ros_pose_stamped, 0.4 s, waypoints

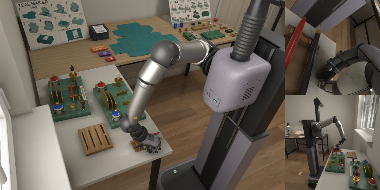R 350 -28 18, 0 0 -100, -92 39 0, 12, tips 13 25 104, 20 50 105, 5 49 105, -8 34 54. Base. Camera 686 493 854, -35 -67 -65, -90 42 6
pose: {position: {x: 0.3503, y: -0.0282, z: 0.0183}, orientation: {x: -0.553, y: 0.833, z: 0.001, w: 0.003}}
gripper: {position: 0.0116}
thumb: {thumb_x: 0.0130, thumb_y: 0.0254, thumb_z: 0.1043}
index: {index_x: 0.0199, index_y: 0.0503, index_z: 0.1050}
middle: {middle_x: 0.0049, middle_y: 0.0489, middle_z: 0.1052}
ring: {ring_x: -0.0081, ring_y: 0.0335, ring_z: 0.0535}
base: {forward: 0.0000, left: 0.0000, turn_left: 0.000}

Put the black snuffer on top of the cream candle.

pose: {position: {x: 0.3484, y: -0.0759, z: 0.0659}, orientation: {x: -0.488, y: 0.873, z: 0.001, w: 0.003}}
gripper: {position: 0.0000}
thumb: {thumb_x: 0.0137, thumb_y: 0.0342, thumb_z: 0.1020}
index: {index_x: 0.0192, index_y: 0.0460, index_z: 0.1042}
middle: {middle_x: 0.0046, middle_y: 0.0447, middle_z: 0.1033}
ring: {ring_x: -0.0081, ring_y: 0.0336, ring_z: 0.0500}
base: {forward: -0.0001, left: -0.0001, turn_left: 0.000}
